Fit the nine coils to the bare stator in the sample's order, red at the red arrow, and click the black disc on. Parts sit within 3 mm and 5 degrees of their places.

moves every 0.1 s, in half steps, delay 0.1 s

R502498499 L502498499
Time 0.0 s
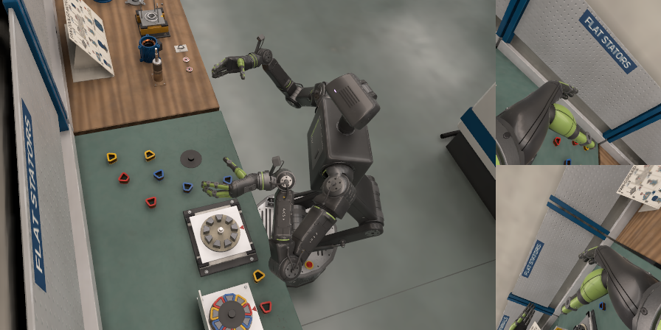C557 R517798550478484404403503522096t515488623i521606624m504606625r487607622l472604602e603863586 L509785425417515553554501584096t515512623i521394624m504394625r487393622l472396602e572830367

R502494499 L502494499
R502482499e500484500 L502482499e500484500
R502466499e500466500 L502466499e502466499
R502452499e499456502 L502452499e498456501
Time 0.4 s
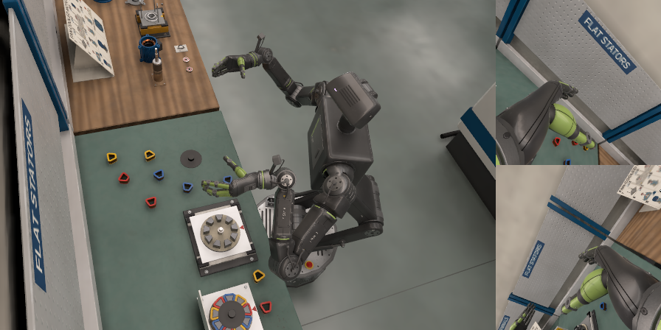C557 R517794550478484404403503522096t515488623i521606624m504606625r487607622l472604602e602860586 L509781425416515553554500584096t515512623i521394624m504394625r487393622l472396602e572826368

R502448499e495454505 L502448499e493454504
R502452499e497458503 L502452499e497458503
R502456499e500460500 L502456499e500460500
R502458499e500460500 L504458501e500460500
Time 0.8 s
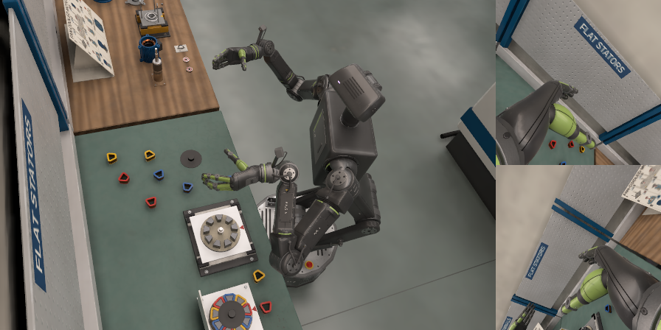C557 R517785550478484404403504522096t515488623i521606624m504606625r487607622l472604602e602852587 L509772425416515553554500584096t515512623i521394624m504394625r487393622l472396602e571819368

R504460499e501462498 L504460501e502462499
R504460499e501462498 L504460499e502462499
R502460499e502460499 L504460499e502462499
R502468499e505464496 L502468499e507466496
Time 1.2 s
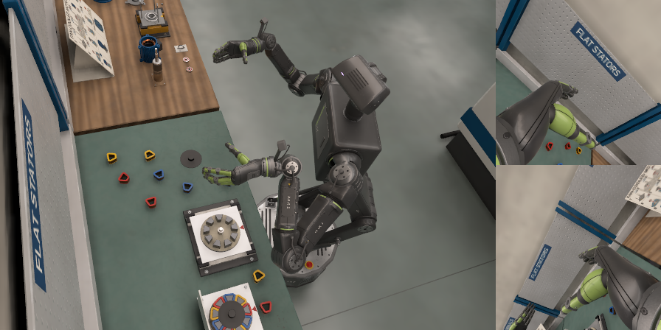C557 R517776550478484404403503522096t515488623i521606624m504606625r487607622l472604602e602843587 L509763425416515553554500584096t515512623i521394624m504394625r487393622l472396602e571810368

R502482501e507478494 L502482499e509478495
hold
hold
hold
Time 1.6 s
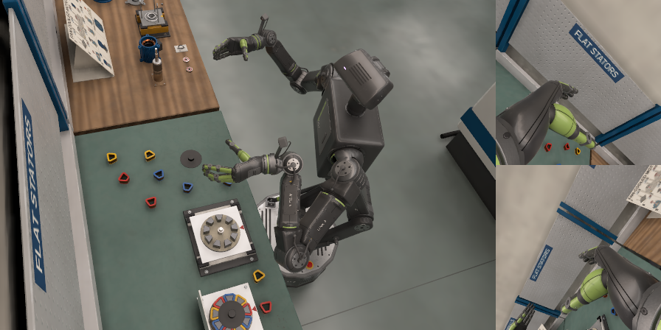C557 R517773550478484404403504522096t515488623i521606624m504606625r487607622l472604602e603838586 L509760425417515553554500584096t515512623i521394624m504394625r487393622l472396602e572805367

hold
L502498499
B500499503
B501497511
B503495521
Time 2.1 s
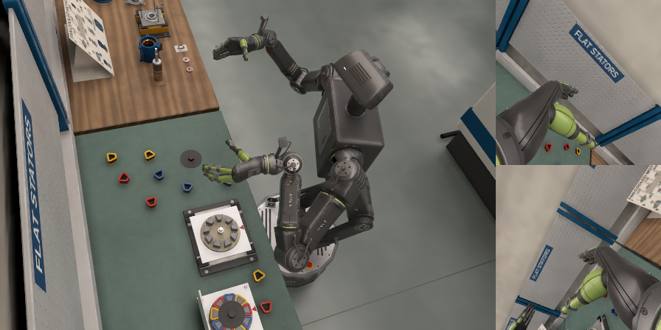C557 R516773550478484404402504522096t515488623i521606624m504606625r487607622l472604602e603838586 L509760425416515553553500585096t515512623i521394624m504394625r487393622l472396602e573805367

B504493530
B505490539
B506488547
B507487555
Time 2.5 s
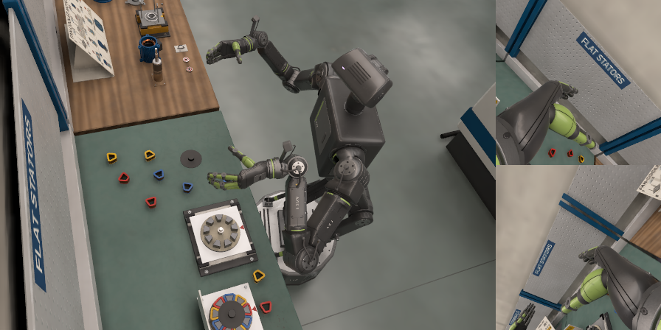C557 R509773543486484402401504513096t515488623i521606624m504606625r487607622l472604602e592838587 L513760418412515545546500589096t515512623i521394624m504394625r487393622l472396602e581805366

B507485562
R504498499 B508483568
B509482572
B510482575
